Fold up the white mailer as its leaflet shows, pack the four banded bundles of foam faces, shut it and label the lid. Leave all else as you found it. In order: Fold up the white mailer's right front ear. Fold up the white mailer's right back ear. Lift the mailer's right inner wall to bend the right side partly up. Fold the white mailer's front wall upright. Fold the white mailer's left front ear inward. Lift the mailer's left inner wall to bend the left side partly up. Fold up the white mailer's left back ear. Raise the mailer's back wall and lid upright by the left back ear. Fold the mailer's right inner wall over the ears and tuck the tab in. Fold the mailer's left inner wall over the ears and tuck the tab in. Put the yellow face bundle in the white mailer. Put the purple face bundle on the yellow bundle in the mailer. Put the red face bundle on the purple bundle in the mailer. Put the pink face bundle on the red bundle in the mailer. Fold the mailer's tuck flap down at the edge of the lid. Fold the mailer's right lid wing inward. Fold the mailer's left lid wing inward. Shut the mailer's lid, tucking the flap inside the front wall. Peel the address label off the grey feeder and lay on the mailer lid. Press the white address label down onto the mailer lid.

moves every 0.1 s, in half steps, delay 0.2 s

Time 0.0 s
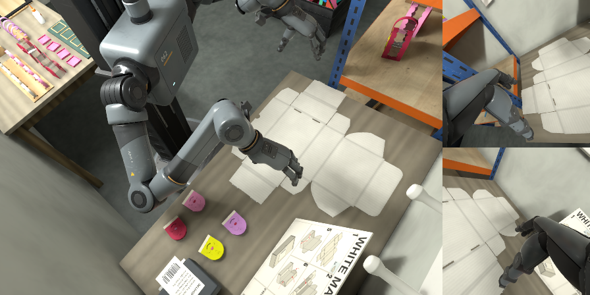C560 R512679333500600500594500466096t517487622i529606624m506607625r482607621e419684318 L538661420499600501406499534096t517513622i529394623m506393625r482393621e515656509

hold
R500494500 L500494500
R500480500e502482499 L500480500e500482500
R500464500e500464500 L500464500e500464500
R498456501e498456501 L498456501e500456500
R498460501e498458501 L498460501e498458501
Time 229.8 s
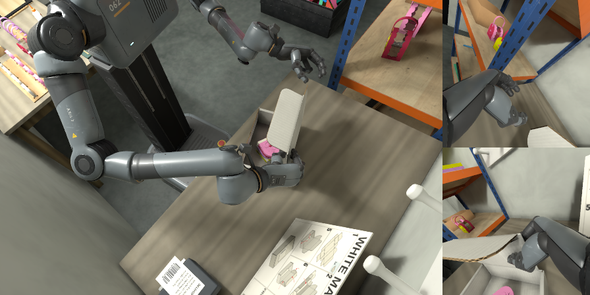C560 R525675339530554578593501463002t516526623i523544623m506545624r486543556e399644328 L549678408537537415414478453050t517486623i527420625m506420624r487460566e456663507

L516500495e512500493
hold
Rt502531489i499487493m500487491
L501502497
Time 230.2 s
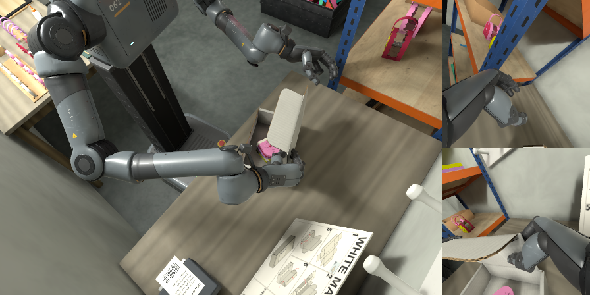C560 R525675339530554578593501463002t516526623i523544623m506545624r486543556e399644328 L556678405538536415415478453050t517486623i527420625m506420624r487460566e462664503

hold
hold
L503504498
L505506497
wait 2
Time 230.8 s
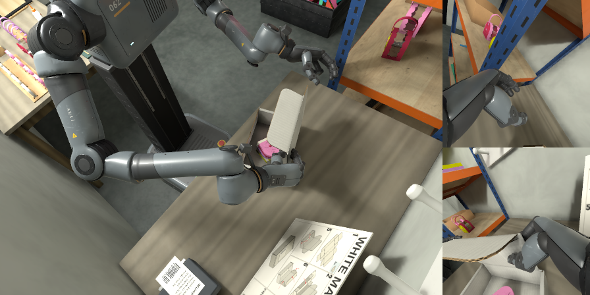C560 R525675339530554578593501463003t516526623i523544623m506546624r486543556e399644328 L556678405538537415415478453050t517486623i527420625m506420624r487460566e461664503

hold
L494498490499498498500
L484496479500496496500
L476498470500498496500
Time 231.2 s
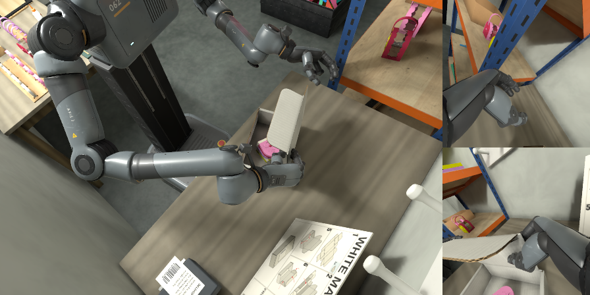C560 R525675339530554578593501463003t516526623i523544623m506546624r486543556e399644328 L556678405538536415415478453050t517486623i527420625m506420624r487460566e462664502

L473500468499498498500
L463502476
L458504486e475504502
L457504492
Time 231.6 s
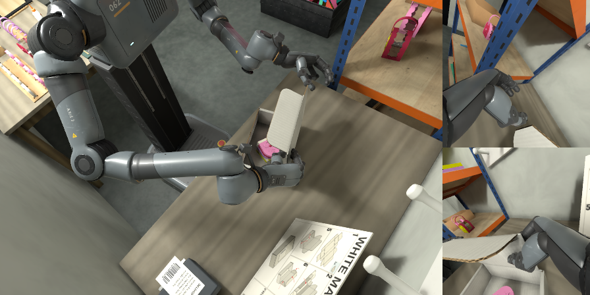C560 R525675339530554578593501463003t516526623i523544623m506546624r486543556e399644328 L550677399540535415415480451050t517486623i527420625m506420624r487460566e458667498

R498520501 L462504488t499505501
L478504488t499508501
Lt499510501
L499502491t500509500
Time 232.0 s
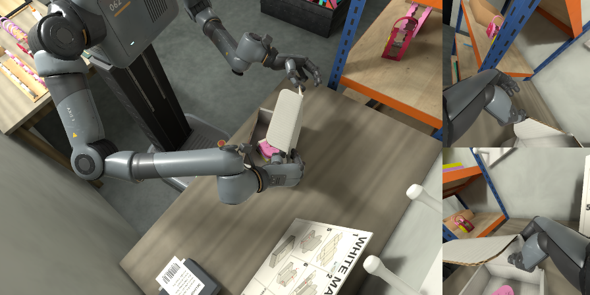C560 R525675339530554578593501464003t516526623i523544623m506546624r486543556e399644328 L542678399541535416415480451044t517480623i527420625m506420624r487460566e452667498

Lt500508500
L501502494
hold
hold
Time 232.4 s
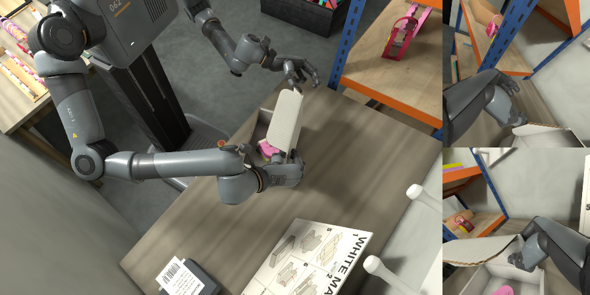C560 R525675339530554578593501463003t516526623i523544623m506546624r486543556e399644328 L541678398540535415415480451051t516488624i527420625m506420624r487460566e451667498

Lt501503500
Lt501502500
Rt502531489i499486493m500487492 L492502491501502497500
R498520501 L479502482501506494500
L471502473504514491500t501501499
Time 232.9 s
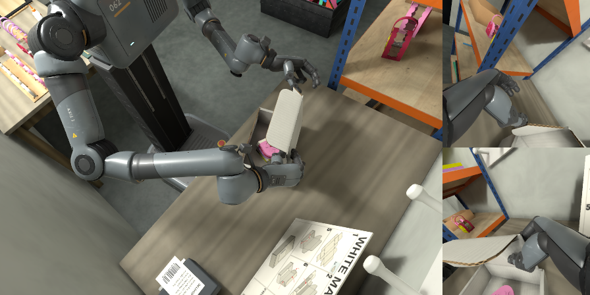C560 R525675339530554578593501463003t516526623i523544623m506546624r486543556e399644328 L541678398540535415415480451052t516489624i527420625m506420624r487460566e451667498

L471500469506522487500
L476500470508528486500t501500499e527490523
L484498470510530486500t500501500e541486528
L490498473511530488500
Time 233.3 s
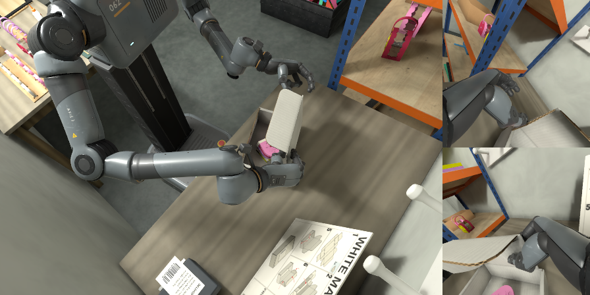C560 R525675339530554578593501463002t516526623i523544622m506546624r486543556e399644328 L535678393534534412410487459051t517487623i527420625m506420624r487460566e451667499

L495496473514532489500t499504501
L496496472515532490500
L500496469516532492500
L500496469516532492500
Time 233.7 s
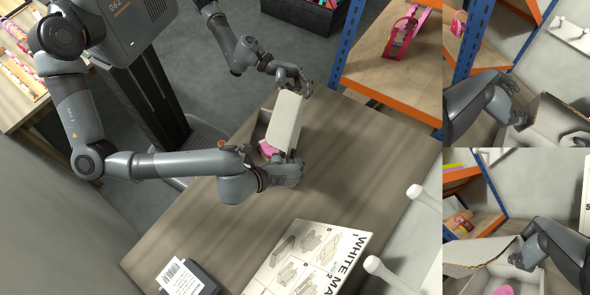C560 R525676339530554578593501463002t516526623i523543622m506546624r486543556e399644328 L532677388518539410402498480049t518485623i527420625m506420624r487460566e460663505

L500496469516532492500e586456512
L499498468516532492500t500502500e590450507
L500498467517530494500
L500500467517528497500
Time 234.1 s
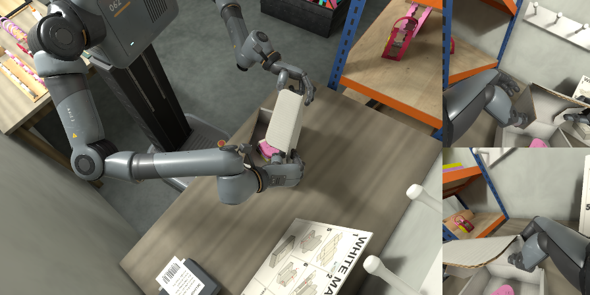C560 R525675339530554578593501463002t516526623i523544622m506546624r486543556e399644328 L531676382499549413400506504051t517488624i527420625m506420624r487460566e477656508

L503498467517526497500
L503500479512516497500t500499500
L504500491506506499500
L501502497t501498500
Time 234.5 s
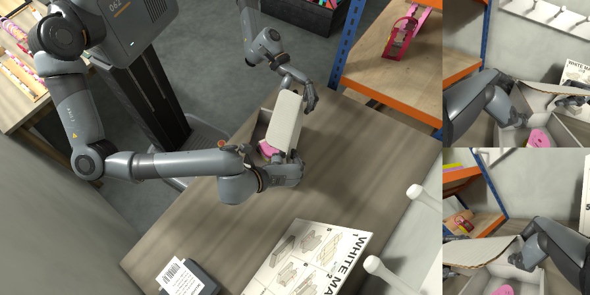C560 R525676339530554578593501463002t516526623i523543622m506546624r486543556e399644328 L530676377485558420403507523053t516489624i527420625m506420624r487460566e495645507

Lt501498500
Lt501499500i500501500m500501500
L504502495i500505500m500505500
L503502493
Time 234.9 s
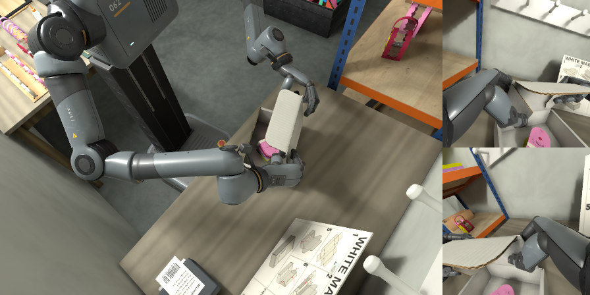C560 R525676339530554578593501463002t515526623i523544622m506546624r486543556e399644328 L531676375482562423405508529052t516489623i527420625m506420624r487460566e497643506

L503502493i500505500m500505500
L505502492i499505500m500505500
Rt503531489m500488493 L505502492i499506500m500505500
L505504492i499506500m500505500
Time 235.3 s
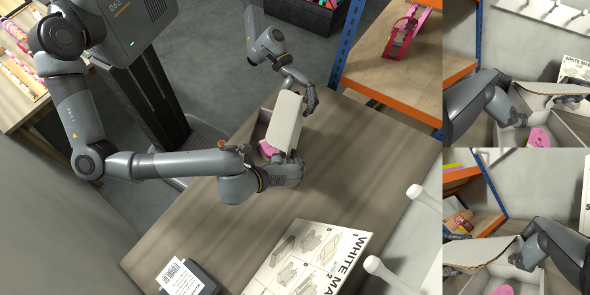C560 R525676339530554578593501463002t515526623i523544622m506546624r486543556e399644328 L531676375482561423404508529048t516489623i526425625m506424624r487460566e497643506

L503504493i499506500m500505500
L503504493i499506500m500505500
L503504493i499506500m500505500
L505504492i499506500m500505500
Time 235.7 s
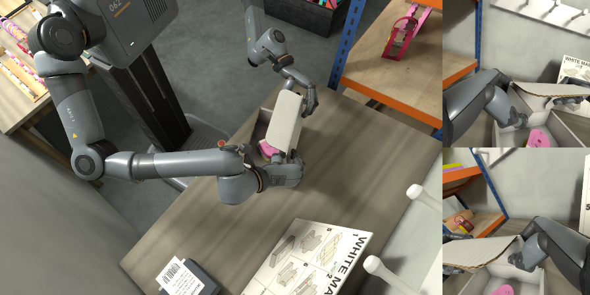C560 R525676339530554578593501463003t516526623i523544622m506546624r486543556e399644328 L531676374482561423404508529041t516489623i525432625m506431624r487460566e498643505

L505504492i500501499m500505500
L503504493t500489499i500504498m500502499
L503502493t501476497i499509497m500506497r500500498
L504502491t502466492i499515495m500511494r500500497
